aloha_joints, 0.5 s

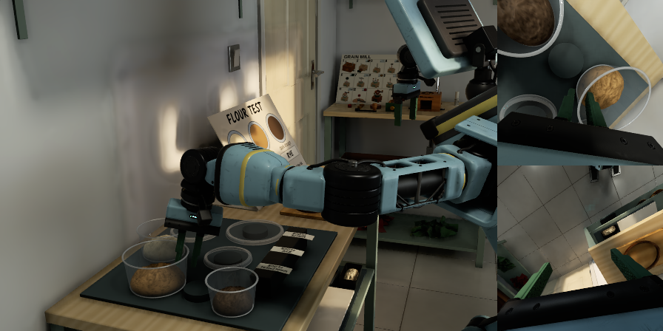R joints 6 128 33 103 123 -82 31, 481 -366 984, 0 0 -100, 0 100 0, 110. L joints 140 77 -105 77 -95 81 130, 525 631 863, 17 14 -97, 75 62 23, 21. Torso joints 303. Base. Camera -233 1353 1370, 60 -75 -28, -78 -62 -3
[2.441, 1.346, -1.838, 1.350, -1.657, 1.416, 2.272, 0.19, 0.107, 2.242, 0.573, 1.805, 2.139, -1.428, 0.541, 1.00, 0.303, 0.000, 0.000, 0.000]

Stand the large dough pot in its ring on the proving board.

[2.443, 1.344, -1.835, 1.348, -1.657, 1.421, 2.270, 0.00, 0.107, 2.242, 0.573, 1.805, 2.139, -1.428, 0.541, 1.00, 0.303, 0.000, 0.000, 0.000]
